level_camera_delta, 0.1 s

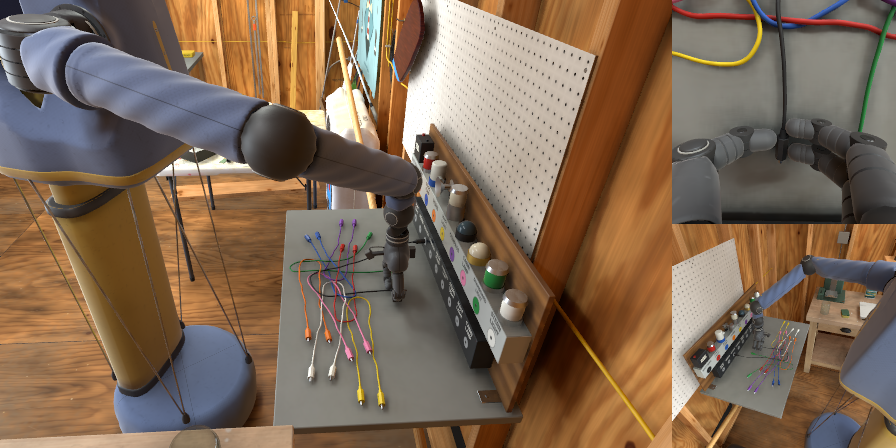R 176 834 937, 4 100 1, -3 -1 100, 11, tips 0 -20 158, 15 11 160, -15 16 160. Base. Camera 837, 1 54 84, 100 -1 0

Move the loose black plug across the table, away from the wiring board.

R500500500500500500499t500500500i500497500m500500501 B500500500
